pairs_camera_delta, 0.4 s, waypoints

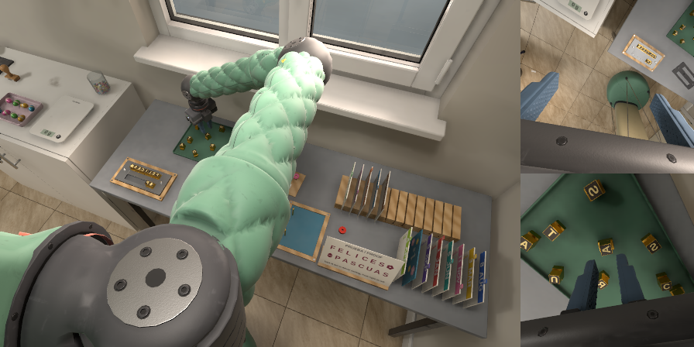R -212 -179 1231, 4 52 85, 73 -60 33, 23. L -701 -378 694, 4 52 85, 100 4 -7, 110. Base. Camera 1783, -4 -52 -85

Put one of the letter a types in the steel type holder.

R: position x=+1 y=+23 z=+39 rotation rx=+0.0 ry=-0.2 rz=-0.4 | L: position x=+0 y=+0 z=+1 rotation rx=+0.0 ry=+0.0 rz=+0.0
